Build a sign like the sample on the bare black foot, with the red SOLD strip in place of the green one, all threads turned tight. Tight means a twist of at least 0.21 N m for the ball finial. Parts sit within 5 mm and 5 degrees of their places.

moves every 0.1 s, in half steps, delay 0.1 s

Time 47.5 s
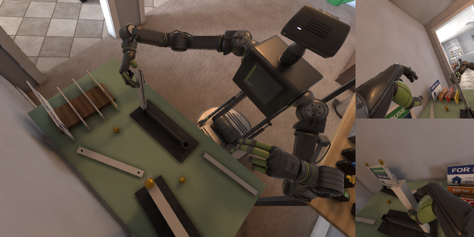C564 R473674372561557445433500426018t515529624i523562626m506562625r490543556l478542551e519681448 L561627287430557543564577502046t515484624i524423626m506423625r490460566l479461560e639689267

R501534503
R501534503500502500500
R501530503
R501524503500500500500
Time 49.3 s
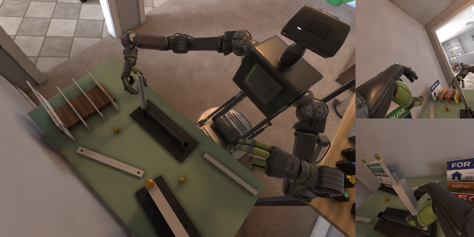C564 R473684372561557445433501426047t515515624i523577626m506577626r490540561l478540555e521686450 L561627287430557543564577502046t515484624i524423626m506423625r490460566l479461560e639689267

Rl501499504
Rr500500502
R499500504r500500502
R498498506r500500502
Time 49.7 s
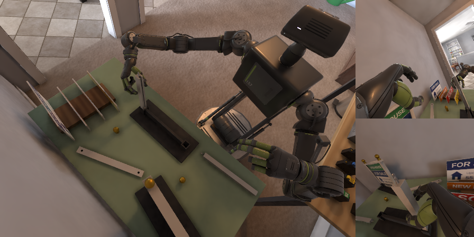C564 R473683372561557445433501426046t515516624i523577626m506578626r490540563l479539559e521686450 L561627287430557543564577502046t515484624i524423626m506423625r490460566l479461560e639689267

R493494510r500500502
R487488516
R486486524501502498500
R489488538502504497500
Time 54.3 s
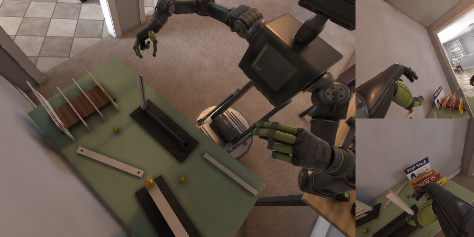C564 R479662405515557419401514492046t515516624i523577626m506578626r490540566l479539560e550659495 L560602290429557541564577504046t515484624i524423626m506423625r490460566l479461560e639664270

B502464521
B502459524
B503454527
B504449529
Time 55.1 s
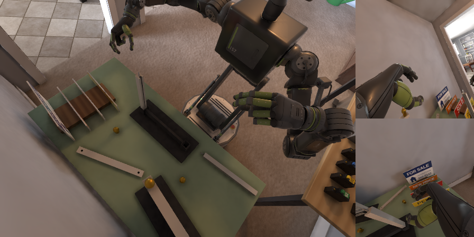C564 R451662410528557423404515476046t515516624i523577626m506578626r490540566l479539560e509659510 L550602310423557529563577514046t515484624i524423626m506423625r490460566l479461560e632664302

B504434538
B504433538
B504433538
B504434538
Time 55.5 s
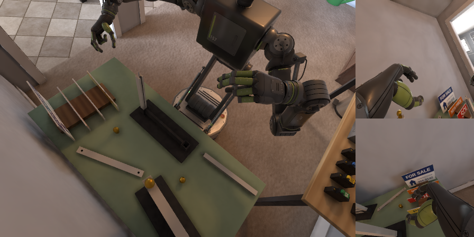C564 R433663412536557426407515466046t515516624i523577626m506578626r490540566l479539560e478659517 L542602322421558521561577520046t515484624i524423626m506423625r490460566l479461560e624664324

B504436538
B504438537
B505439536
B505442534
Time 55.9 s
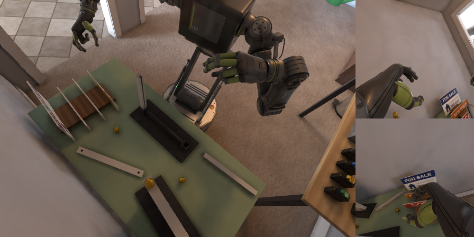C564 R412663411545557432412515454046t515516624i523577626m506578626r490540566l479539560e446658521 L532602336419557510558577528046t515484624i524423626m506423625r490460566l479461560e615664346

B504446532
L506502502 B503450530
B502454527
B501459523
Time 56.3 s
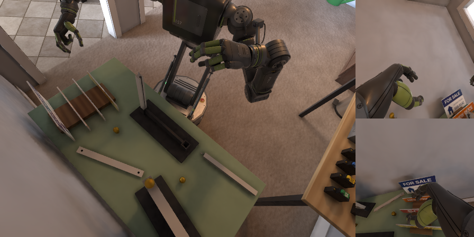C564 R397662408552557436417514446046t515516624i523577626m506578626r490540566l479539560e419658520 L524602345418557503555577533046t515484624i524423626m506423625r490460566l479461560e604664363

B501465519
B502471517
B502478514
B501484510
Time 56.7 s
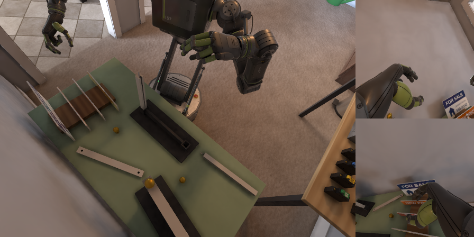C564 R387663405555557439420515441046t515516624i523577626m506578626r490540566l479539560e401658519 L517602349418557498553577537046t515484624i524423626m506423625r490460566l479461560e595664374

B500491505
hold
hold
hold
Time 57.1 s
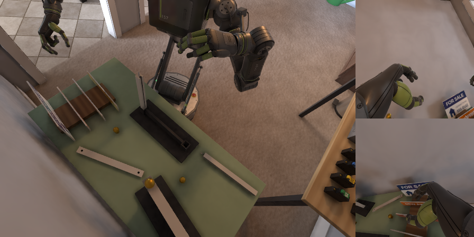C564 R385662405556557440421515440046t515516624i523577626m506578626r490540566l479539560e396658519 L516602351418557497552577537046t515484624i524423626m506423625r490460566l479461560e593664377

hold
hold
hold
hold
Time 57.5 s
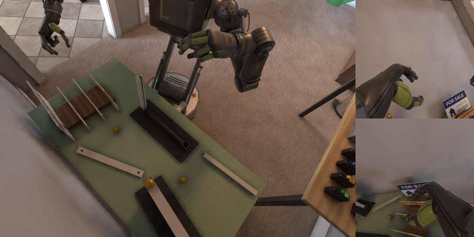C564 R385662405556557440421515440046t515516624i523577626m506578626r490540566l479539560e397658519 L516602351418557497552577537046t515484624i524423626m506423625r490460566l479461560e593664377

hold
L509510497499498497500t500502500i500498500m500498500
L516522491499496494500t500504500i500496500m500496500
L524538482498494489500
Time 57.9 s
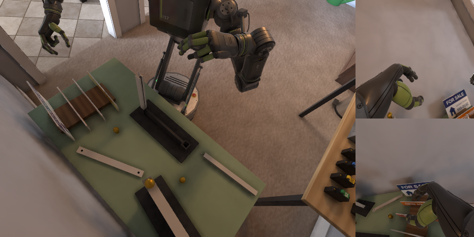C564 R385662405556557440421515440046t515516624i523577626m506578626r490540566l479539560e397658519 L517603350419559496553576537048t515485624i524422626m506422625r490460566l479461560e593664377

L535554473499492483500
L545570465497488479500
L551580459497486476500
L550584457498486474500
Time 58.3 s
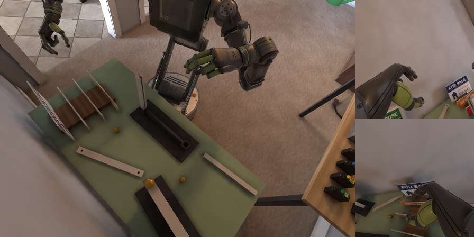C564 R385662405556557440421515440046t515516624i523577626m506578626r490540566l479539560e397658519 L524616344428568489560569540053t515487624i524419626m506419625r490460566l479461560e600667381

L550582457498486474500
L550582457496486473500
L549584458496484473500
L549584458498484474500
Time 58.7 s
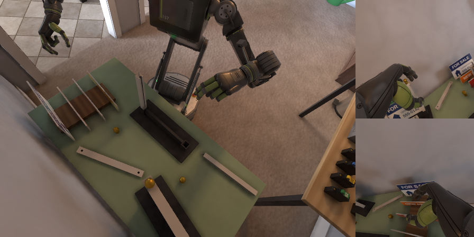C564 R385662405556557440421514440046t515516624i523577626m506578626r490540566l479539560e397658519 L536634333444581481568558546053t515487624i524419626m506419625r490460566l479461560e608669388

L550584457498486474500
L550584457496486473500
L548584457496486473500
L548582457498486474500
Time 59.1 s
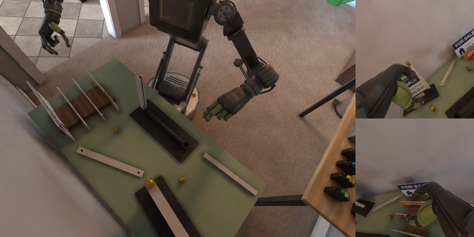C564 R385662405556557440421514440046t515516624i523577626m506578626r490540566l479539560e397658519 L547653324463589474572546552053t515487624i524419626m506419625r490460566l479461560e614671394

L549584455498484474500
L549586455496484473500
L548584457496486473500
L548584457496486473500
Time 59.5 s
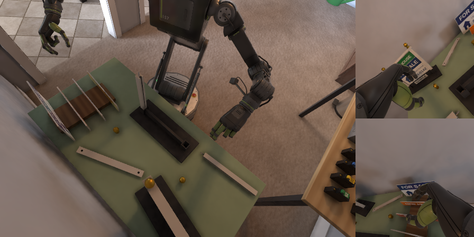C564 R385662405556557440421514440046t515516624i523577626m506578626r490540566l479539560e397658519 L558671314484594469574532559053t515487624i524419626m506419625r490460566l479461560e616672397

L548586457496486473500e492512502
L546586456498486474500
L547584454498484474500
L549584455495484475500
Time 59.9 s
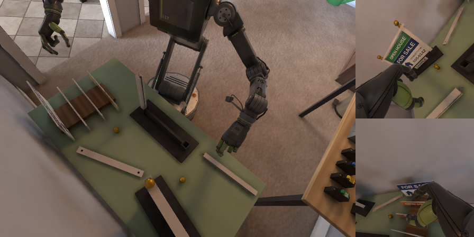C564 R385662405556557440421514440046t515516624i523577626m506578626r490540566l479539560e397658519 L569690304506594467572519567053t515487624i524419626m506419625r490460566l479461560e615675398

L548586457495486475500
L546586456496486473500
L547584454496486473500
L544584459497486476500
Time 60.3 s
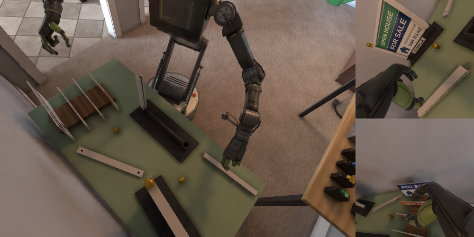C564 R385662405556557440421514440046t515516624i523577626m506578626r490540566l479539560e397658519 L580708294527590466567507574053t515487624i524419626m506419625r490460566l479461560e611678397

L539582463496488481500
L528570473496492485500
L517558482497494491500
L508538491
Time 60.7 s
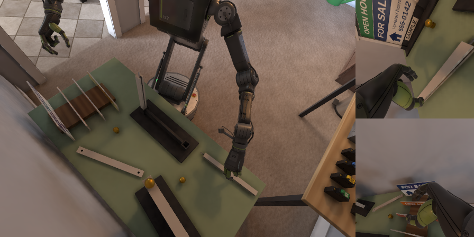C564 R385662405556557440421514440046t515516624i523577626m506578626r490540566l479539560e397658519 L588724287542585467562500579053t515487624i524419626m506419625r490460566l479461560e604681393

L503524499
L502510501500500500500
hold
L500500500
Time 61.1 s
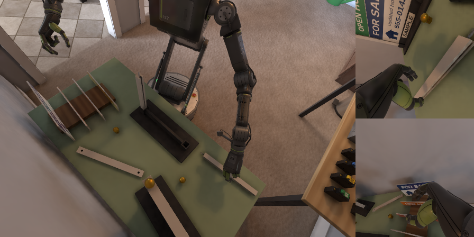C564 R385662405556557440421514440046t515516624i523577626m506578626r490540566l479539560e397658519 L589728286543584467561500579053t515487624i524419626m506419625r490460566l479461560e601682393

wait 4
L503502499
hold
hold
hold
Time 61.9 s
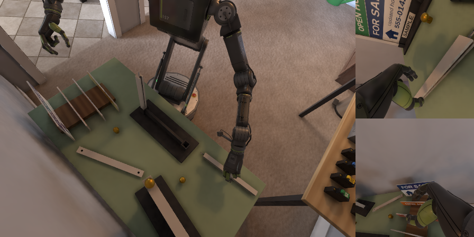C564 R385662405556557440421514440046t515516624i523577626m506578626r490540566l479539560e397658519 L589729286543584467561500579053t515487624i524419626m506419625r490460566l479461560e601682393

L499512504t500494500i500505500m500505500
L498524506500498500500
L498538506t500494500i500505500m500505500
L498544503t500496500i500505500m500505500
L499538502t500496500i500506500m500505500
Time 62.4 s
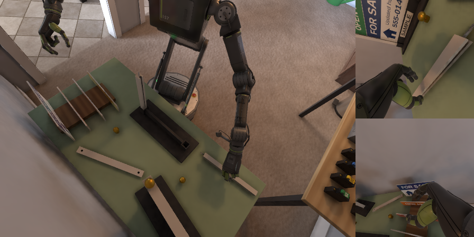C564 R385662405556557440421514440046t515516624i523577626m506578626r490540566l479539560e397658519 L589733287543584468560500580043t515482624i524424626m506424625r490460566l479461560e600683393

L500526500t500496500i500506500m500505500
L500514500t500496500i500506500m500505500
Lt500496500i500506500m500505500
Lt500495500i500506500m500505500
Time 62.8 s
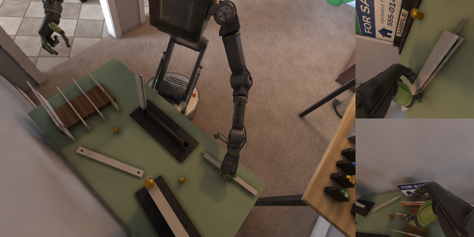C564 R385662405556557440421514440046t515516624i523577626m506578626r490540566l479539560e397658519 L589739287543584468560500580032t515477625i524431626m506430625r490460566l479461560e598684393

Lt500495500i500506500m500505500
Lt500495500i500506500m500505500
Lt500495500i500502500m500505500
Lt500498499i500503499m500501499
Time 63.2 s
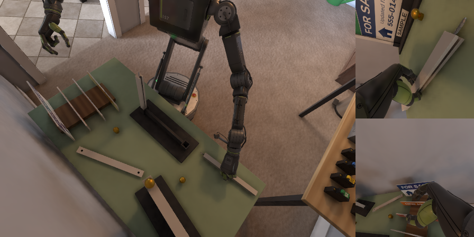C564 R385662405556557440421514440046t515516624i523577626m506578626r490540566l479539560e397658519 L588739287543584467560500580022t515473625i524436626m506436626r490460566l479461560e598684393

Lt501488497i499507498m500505498r500500499l500500499
Lt502477493i498513496m499509496r500500497l500500497
Lt503470489i498516494m499513494
L502500501r500500497l501500497
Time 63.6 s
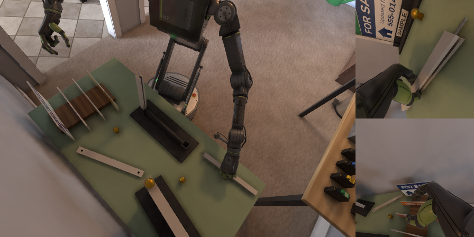C564 R385662405556557440421514440046t515516624i523577626m506578626r490540566l479539560e397658519 L589739287543584468560500580018t515471624i524438626m506437625r490460564l479461558e598684393

L502494501i498516494m500514494r500500497l501499498
L501484503t502475491i497514495m500513495r500500497l501499498
L499474502499498502500t502480493i497512496m499510496r500500497l500500498
L489464505498494511500r500500497l500500498
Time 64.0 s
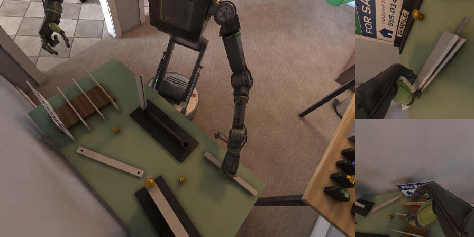C564 R385662405556557440421515440046t515516624i523577626m506578626r490540566l479539560e397658519 L589737287543584468560500580018t515471624i524438626m507437625r490460561l479460555e599684393

L482458512498488518500t502478492m499511495l500500498
L473454518495482526500t503475491i498514495m500512494r500499498l500499498
L466452523495476533500t503473490i498515495m500513494
L461454527496474538500t503472489i498516494m499514494r500499498l500499499
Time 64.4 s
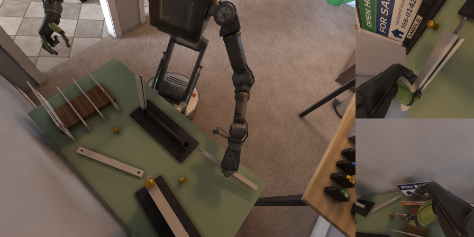C564 R385662405556557440421514440046t515516624i523577626m506578626r490540566l479539560e397658519 L583728290533589470551510586018t515471624i524438626m507437625r490459558l479460552e601685396

L460454528495474540500r499499499l500499499
L460454528493474539500r499499499
L460454528495472537500
L460454528496472538500
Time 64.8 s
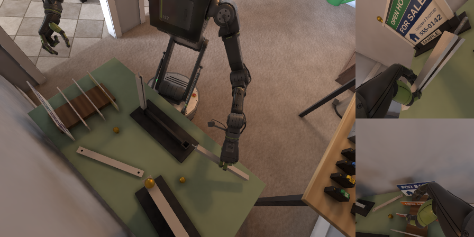C564 R385662405556557440421515440046t515516624i523577626m506578626r490540566l479539560e397658519 L574717296512595471527525593017t515471624i524439626m506437625r490458557l478458551e600691402

L460454528495474540500r500498499
L460456531495474540500
L460458531495474540500
L460458528495474537500
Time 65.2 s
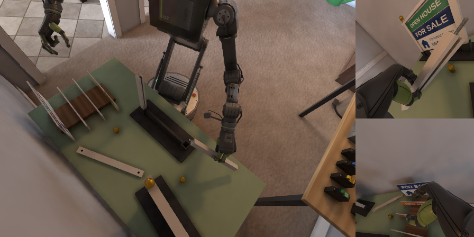C564 R385662405556557440421514440046t515516624i523577626m506578626r490540566l479539560e397658519 L564707302489594468499533595017t515471624i524439626m506437625r490457556l478458551e593698407

L460456528495472537500
L460456531495472540500
L460458531495474540500
L458460530496474538500
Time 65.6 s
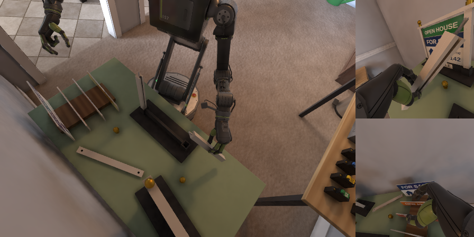C564 R385662405556557440421515440046t515516624i523577626m506578626r490540566l479539560e397658519 L554697308470587460470532590017t515471624i524439626m506437625r490457556l478458551e581704412

L458458530495474537500e455510511
L458458530493474539500e478506507
L458460530495474540500e481504504
L458460530495474540500e476502501
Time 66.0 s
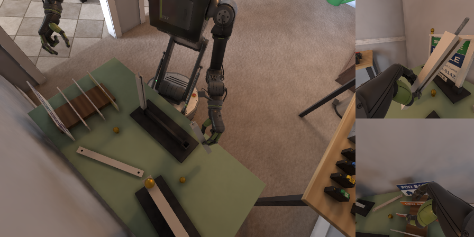C564 R385663405556557440421515440046t515516624i523577626m506578626r490540566l479539560e397658519 L544687315456574449445523581017t515471624i524439626m506437625r490457556l478458551e571707416

L458460530493474539500t505472489e477500499
L462474525494478534500e480500501
L470490521496482528500e485500504
L481508514500488519500e494502508
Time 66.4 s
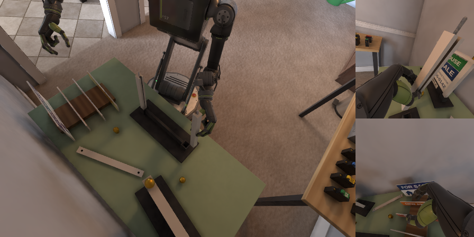C564 R385662405556557440421515440046t515516624i523577626m506578626r490540566l479539560e396658519 L535679320448559438428509568017t515471624i524439626m506437625r490457556l478458551e566708417

L492522509501494510500e505504511
L498524503499498504500e514502507
L500518500e519500500
L503510499e512498496
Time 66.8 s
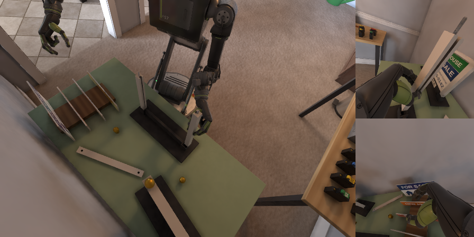C564 R385662405556557440421514440046t515516624i523577626m506578626r490540566l479539560e396658519 L533683321447555435424504565017t515471624i524439626m506437625r490457556l478458551e567709420

Le503498495
hold
hold
L500504500501498503500e500498493
L500506500502494504500e502496489
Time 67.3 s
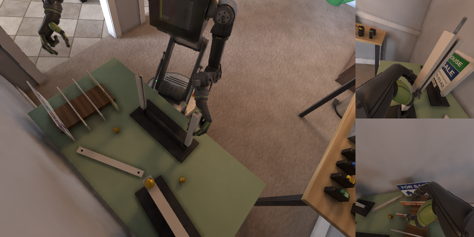C564 R385662405556557440421515440046t515516624i523577626m506578626r490540566l479539560e397658519 L533683321447555435424503565017t515471624i524439626m506437625r490457556l478458551e569709420

L500512500504492505500e504496491
L500516500504494505500e506498494
L502520501e511500498
L502520501e518498498
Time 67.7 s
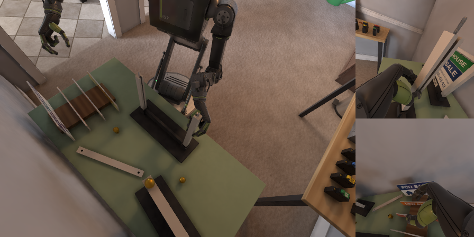C564 R385662405556557440421514440046t515516624i523577626m506578626r490540566l479539560e397658519 L532686321448555434421499561017t515471624i524439626m506437625r490457556l478458551e570708419

L502516501e521496494
L502512501e517496492
Le509498494
hold
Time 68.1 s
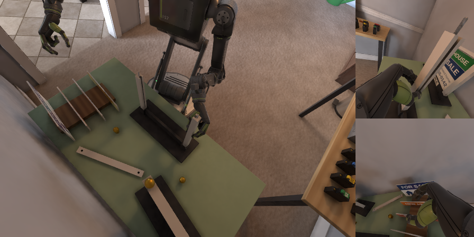C564 R385663405556557440421515440046t515516624i523577626m506578626r490540566l479539560e396658519 L532689321448555434421499561017t515471624i524439626m506437625r490457556l478458551e574708419

hold
L503504499
L503510499
L503520499
L503530499
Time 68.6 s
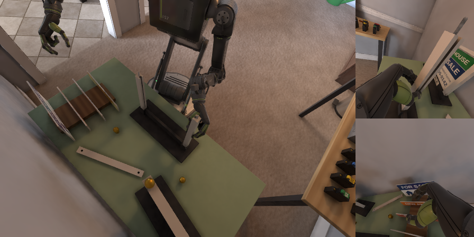C564 R385662405556557440421514440046t515516624i523577626m506578626r490540566l479539560e396658519 L532690321448555434421499561017t515471624i524439626m506437625r490457556l478458551e575708419

L503534499500498500500
L502534501
L502530501e508502510
L502526501
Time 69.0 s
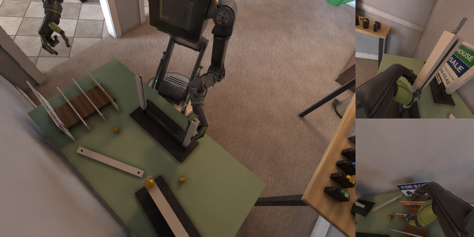C564 R385662405556557440421514440046t515516624i523577626m506578626r490540566l479539560e396658519 L532697321449555434421499561017t515471624i524439626m506437625r490457556l478458551e575709423

L503516499
L502510501
hold
hold
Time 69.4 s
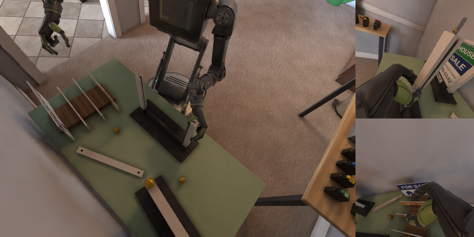C564 R385662405556557440421514440046t515516624i523577626m506578626r490540566l479539560e396658519 L532700321449555434420499561017t515471624i524439626m506437625r490457556l478458551e576709424

L503502499
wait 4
L503504499
hold
hold
hold
Rt500497501i500504501m500501500r500500501
Rt500488501i500513501m500509501r500497512l500499504
Rt500479500i499522500m499519501r498512540l500501526
Rt500476498i498522498m498523500r496546553l497524546
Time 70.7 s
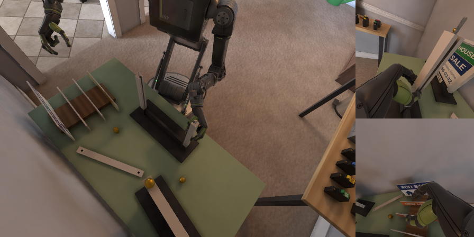C564 R385662405556557440421514440054t515512625i523583627m506580626r490539569l479538561e396658519 L532700321449555434421499561017t516471624i524439626m506438625r490457556l478458551e576709425

Rm498519499r497564539l493560538
Ri499506498r499553514l493560516
Rr501522500l497536497
Rt500499500r501509498l500512495
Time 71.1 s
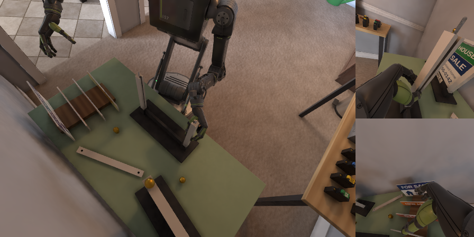C564 R385662405556557440421514440096t515489623i521604625m504605626r487597623l473590608e396658519 L532700321449555434421499561017t516471624i524439626m506438625r490457556l478458551e576709425

Rl500507496
R501502498t500510502i500495501m500495500r500495500l499499501 Lt503478493i497512496m499511496
R498504489499500502500t500512502i500488501m500488500r500488500l500494503 Lt501492498i499504499m500504499
R494508477498498503500t500514501r500488500 Lt500501500i500499500m500499500
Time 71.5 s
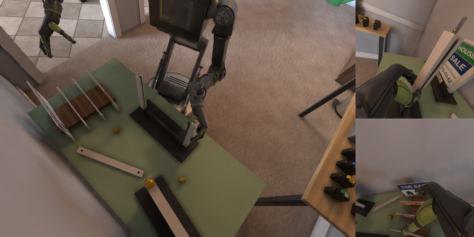C564 R385662405556557440421514440096t515490624i521602625m504605626r488604621l472603603e396658518 L532700321449555434421499561018t516471624i524439626m506438625r490457556l478458551e576709425

R487516458498496506500t500510500i500493499m500489500r500488500l500493503 Lt500503500i501497500m500497500
R481522442497496508500t500509500i500493499m500489500r500488500l500492503e467410471 L502502501t500504500i500495500m500495500
R483520450496496507500t500509499i500491499m500488499r500488500l500481502e472414470 Lt500513499i500484499m500485499r500502504l500502504
R482512469496500507500t500510500i500490500m500488500r500488500e486454478 Lt500511500i499487500m500488500r500501503l500501503
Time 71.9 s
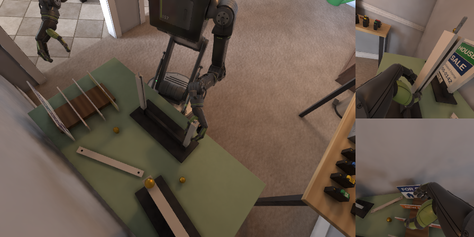C564 R382666396556558441422511438069t515506625i521589626m504589626r488587622l472592608e392647514 L533700321449555434420499561024t516474624i524435626m506434626r490457556l478458551e576709425

R484508480497500505500t500510500i500488500m500488500r500490500l500489500e494510479 L503500502t499507500r500502506l501502506
R487508480498500506500t500501500i500496500m500497500r500497500l500501500e499546473 Lt499501500l501501504
R492510476t500508499i500495499m500498499r500498500l500499500e500554467 L503500502r500500504l500500503
R493508474498498503500t500503500i500496500m500497500r500498500e503552466 Lr500500502l500500502
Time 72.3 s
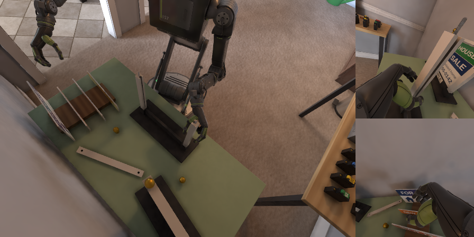C564 R379668391554559440423506437045t515516625i521577626m504576625r488575622l472576609e390647509 L533700322449555434421499561047t515484624i524422626m506423625r490459562l479461557e577709425

R493510474497498505500t500504500e503544466 L504500501r500500502
R487514462497498508500t500508499i500496500m500498500l500499500e503544452 L507498504
R473522436495496511500t501522495i499489498m500494499 L512492515r500500502l501500501
R464530414494494513500t499500500i499500500m500499500 L522490522502502501500r500501501
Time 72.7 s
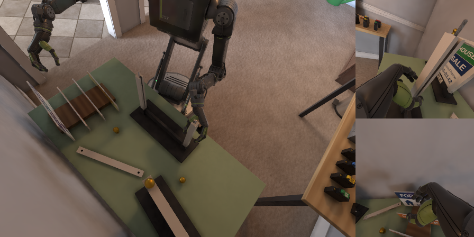C564 R376670384553560440424502436036t515521624i521572625m504573625r488573622l472575609e391658500 L533699322449555434421499561046t515484624i524422626m506423625r490459564l478461559e577709425

R463534404493494514500t500493501i500503500 L534494525502504501500r500501501
R465534407494494516500 L551506524503508502500
R468536419494494516500i501502500 L566522524507514504500e583484531
R474538435494496513500 L578538520508518506500e603472537
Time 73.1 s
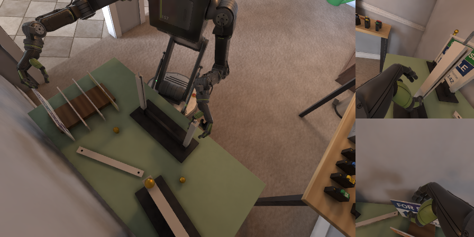C564 R368678364550563440428493431034t515523624i521572625m504572625r488573622l472575609e394668477 L540698327447556436422498563046t515484624i524422626m506423625r490460566l479461559e584709430

R482540455494498508500 L585552516510520507500e609460541
R488536475497500505500 L583558512510522507500e606450536
R494526491 L573552510508520506500e592446527
R498516499 L558540507507514504500e571452516
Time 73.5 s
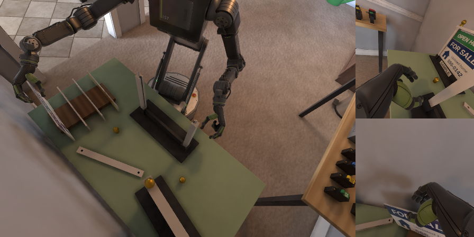C564 R364686353548564440430486430035t515522624i521572625m504572625r488573622l472575609e398669462 L557708331436557449433490573046t515484624i524422626m506422625r490460566l479461559e607701438

L540528505505510503500e546466507
L522516503e527480503
L508508503e512492501
Le503498499
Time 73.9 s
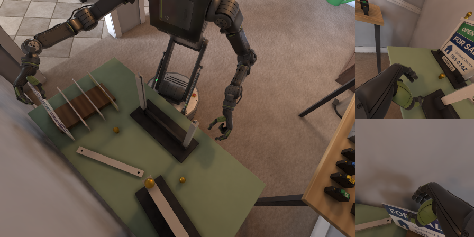C564 R364688353547564440430486430035t515522624i521572625m504572625r488573622l472575609e399670462 L566714332430557457439485578046t515484624i524422626m506422625r490460566l479461559e618694441

hold
hold
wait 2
R502500501 L501500503
hold
